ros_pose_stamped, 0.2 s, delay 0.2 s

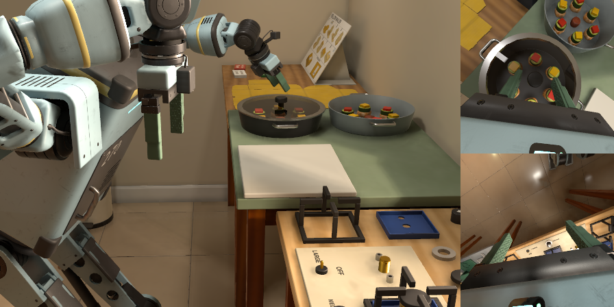R 339 -366 310, 0 0 -100, 0 100 0, 110. L 406 637 138, 45 36 -81, 62 -79 -1, 60. Base. Camera 606 -1213 629, -18 91 -36, 98 19 0
right_pose: {position: {x: 0.3388, y: -0.3656, z: 0.3102}, orientation: {x: 0.000, y: 1.000, z: 0.000, w: 0.000}}
right_gripper: {position: 0.1100}
left_pose: {position: {x: 0.4064, y: 0.6373, z: 0.1383}, orientation: {x: -0.901, y: -0.310, z: -0.288, w: 0.102}}
left_gripper: {position: 0.0599}
base: {forward: 0.0000, left: 0.0000, turn_left: 0.000}

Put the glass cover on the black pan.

right_pose: {position: {x: 0.3387, y: -0.3655, z: 0.3105}, orientation: {x: 0.000, y: 1.000, z: 0.000, w: 0.000}}
left_pose: {position: {x: 0.3892, y: 0.6229, z: 0.1897}, orientation: {x: -0.916, y: -0.315, z: -0.236, w: 0.083}}
